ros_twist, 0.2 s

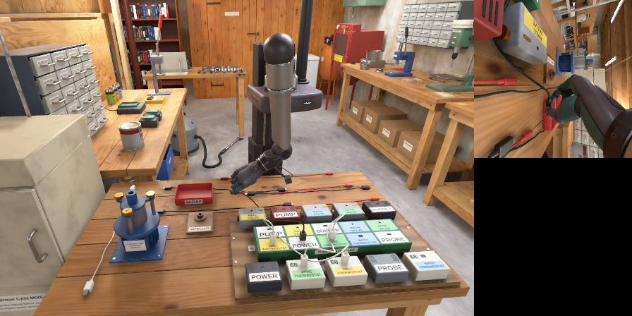R 335 -278 68, -47 -45 -76, 62 -78 7, 4, tips 15 34 124, 15 62 125, 7 44 65, -9 41 57, -21 40 52. Base. Camera 1221 -490 670, -87 21 -45, 25 97 -1

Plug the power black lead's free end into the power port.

twist: {linear: {x: 0.188, y: -0.007, z: 0.139}, angular: {x: 0.25, y: -0.87, z: -0.38}}
gripper: {position: 0.000}
thumb: {thumb_x: 0.000, thumb_y: 0.000, thumb_z: 0.000}
index: {index_x: 0.000, index_y: 0.000, index_z: 0.000}
middle: {middle_x: 0.000, middle_y: 0.003, middle_z: -0.008}
ring: {ring_x: -0.005, ring_y: 0.003, ring_z: -0.003}
little: {little_x: 0.000, little_y: 0.000, little_z: 0.000}
cmd_vel: {linear: {x: 0.000, y: 0.000}, angular: {z: 0.00}}
